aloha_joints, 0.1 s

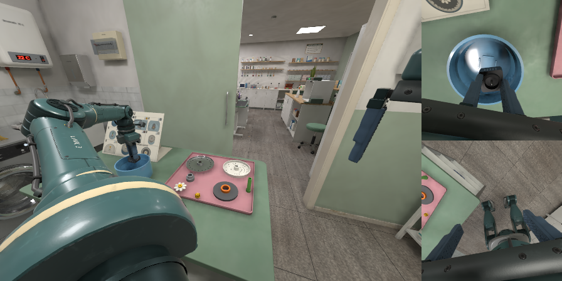R joints 143 6 -101 79 -38 97 -110, 351 33 377, 0 0 -100, 0 -100 0, 110. L joints 39 115 -70 57 122 -79 -40, 127 776 126, -1 -1 -100, 29 -96 0, 32. Torso joints 372. Base. Head 54 24. Camera 83 75 473, 53 74 -41, 81 -59 0
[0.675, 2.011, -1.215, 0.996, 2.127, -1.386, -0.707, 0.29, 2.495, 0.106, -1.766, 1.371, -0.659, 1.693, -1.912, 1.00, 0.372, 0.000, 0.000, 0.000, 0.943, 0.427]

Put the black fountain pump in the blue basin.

[0.687, 1.992, -1.247, 0.965, 2.125, -1.372, -0.743, 0.21, 2.495, 0.107, -1.766, 1.373, -0.659, 1.693, -1.912, 1.00, 0.372, 0.000, 0.000, 0.000, 0.943, 0.427]
